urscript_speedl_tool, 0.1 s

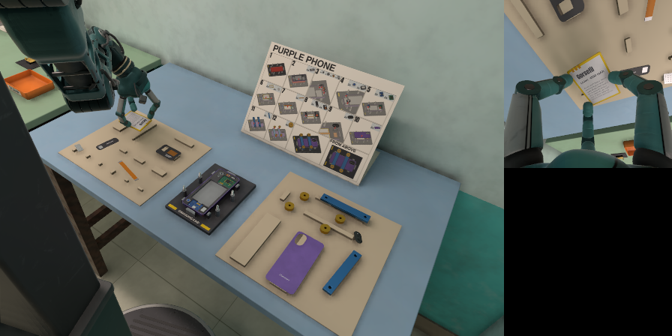R -314 637 902, -3 100 9, -100 -3 -4, 60, tips 0 -35 151, 38 22 152, -31 18 152. Base. Camera 719, 4 68 73, 100 -6 0

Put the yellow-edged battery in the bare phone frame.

speedl(in_tool([-0.061, -0.018, 0.015, -0.20, -0.48, 1.25]), a=5)
rq_move(176)
set_thumb([0.000, 0.000, 0.000])
set_index([0.000, 0.000, 0.000])
set_middle([0.000, 0.000, 0.000])
set_base([0.000, 0.000, 0.00])
